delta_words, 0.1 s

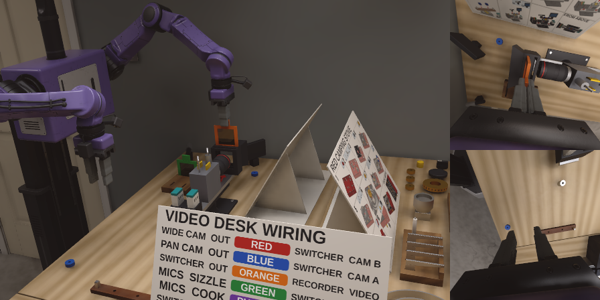R -371 504 1112, 0 100 -1, 92 0 -39, 36. L -38 500 1500, 1 100 0, -37 0 -93, 5. Base. Camera 755, -3 37 93, 100 8 0

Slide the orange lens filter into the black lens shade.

R right 0 L down 3 tipaway 0 close 5 B500500500
